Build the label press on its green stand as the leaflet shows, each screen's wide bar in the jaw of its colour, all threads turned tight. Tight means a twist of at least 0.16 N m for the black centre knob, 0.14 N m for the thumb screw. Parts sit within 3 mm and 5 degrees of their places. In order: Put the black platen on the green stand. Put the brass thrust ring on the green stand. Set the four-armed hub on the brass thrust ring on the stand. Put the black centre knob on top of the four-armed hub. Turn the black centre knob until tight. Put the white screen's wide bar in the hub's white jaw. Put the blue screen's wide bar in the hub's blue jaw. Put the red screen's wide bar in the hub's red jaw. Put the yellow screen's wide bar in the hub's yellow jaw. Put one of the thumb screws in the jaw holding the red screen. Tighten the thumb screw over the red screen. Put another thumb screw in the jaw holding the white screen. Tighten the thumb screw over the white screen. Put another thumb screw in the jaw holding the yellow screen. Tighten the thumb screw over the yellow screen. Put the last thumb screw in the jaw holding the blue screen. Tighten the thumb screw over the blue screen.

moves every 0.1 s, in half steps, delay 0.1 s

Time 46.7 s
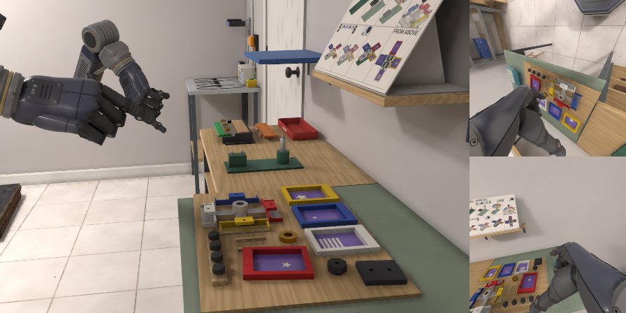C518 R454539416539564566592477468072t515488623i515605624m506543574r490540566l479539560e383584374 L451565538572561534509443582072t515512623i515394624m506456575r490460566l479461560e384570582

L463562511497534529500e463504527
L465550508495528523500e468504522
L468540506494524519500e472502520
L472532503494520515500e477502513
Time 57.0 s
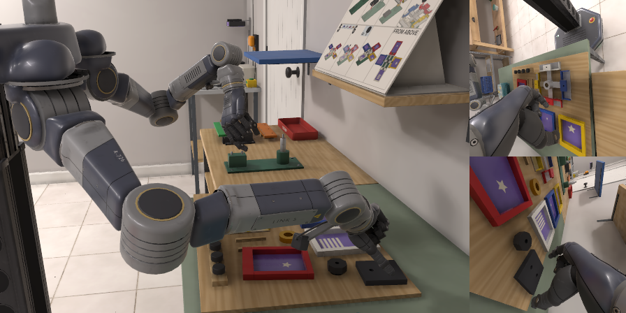C518 R568616450562579501498500600059t515496624i515597625m506543574r490540566l478539559e472568388 L508584554560580508548457576034t515487624i515420625m506457574r490460566l478461560e440571601

R498532502
R498528500t500505500i500496500e503510510
R498518500i500495500
R498508500t500505500i500495500
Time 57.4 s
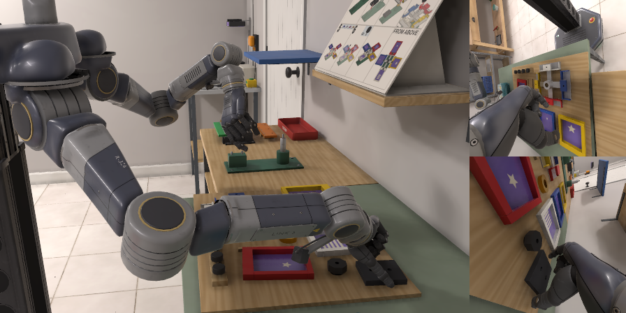C518 R568623451562579501498500600056t515499624i516595625m506543574r490540566l478539559e472571390 L508584554560580508548457576034t515487624i515420625m506457574r490460566l478461560e440571601

R498502498t500505500i500495500
Rt500505500i500495500
Rt500505500i500495500
Rt501505500i500495500
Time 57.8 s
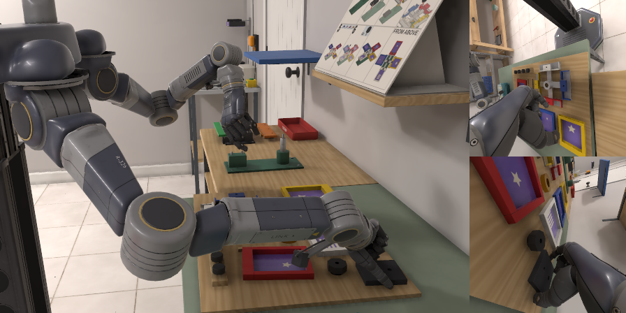C518 R568623451562579501498500600048t515504624i515590625m506543574r490540566l478539559e471571390 L508584554560580508548457576034t515487624i515420625m506457574r490460566l478461560e440571601

R498500500t501501500i500498500
Rt501508500i500492500m500500499r500500499l501500499
Rt501515500i501485500m500500497r500500497l501500497 L498500498
R498498500t502521499i502480499 L491502491498498498500
R498492500m500500497r500500497l501500497 L482502482496494498500
R498484500t502521499i502479499m500500497r500500497l501501497 L470506467494488497500
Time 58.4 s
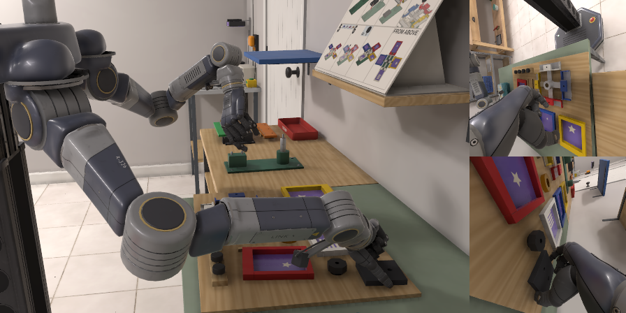C518 R568623451562579501498500600045t514506624i515587625m506543572r490540563l479539557e472571390 L507584552560580507547457577034t515487624i515420625m506457574r490460566l478461560e439573601

R500474500m500500497 L460510452491484495500
R500462500m500500497r500500497l500500498 L454510437489480493500
R498450500498500500500m500500497r500501497l500500498 L459510426487476494500
R498440500e511462489 L476508416485474494500
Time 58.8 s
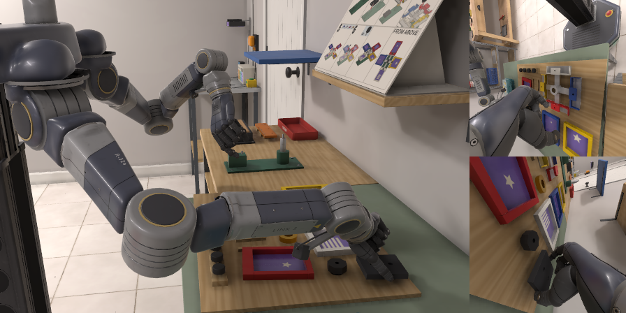C518 R568617451562579501498500600044t515506624i516587625m506544568r490540560l479540554e472567388 L499586541562578510535461585034t515487624i515420625m506457574r490460566l478461560e436581597

R498432500m500500497r500501498l500501498e511458489 L495506412485474494500
R498426500e507460489 L511502408485474492500
R498424502m500501497r500501498e507460491 L521500405485474492500
R498430500e507464495 L523500405485474492500
